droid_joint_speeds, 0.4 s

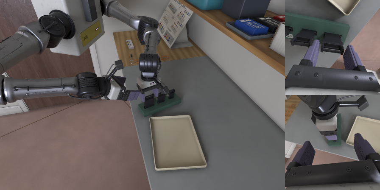R joints 44 94 -60 132 116 -17 -39, 410 -314 192, 55 68 -47, 78 -63 0, 94. L joints 77 -18 -87 61 76 -90 33, 471 -227 94, 1 0 -100, -72 -69 0, 59. Torso joints 272. Camera 633 -827 642, -23 72 -66, 96 29 -2

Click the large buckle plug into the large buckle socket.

[0.00, 0.00, 0.00, 0.00, 0.00, 0.00, 0.00, 0.00, 0.10, 0.01, 0.04, 0.05, 0.08, -0.06, 0.03, 0.37, -0.001]
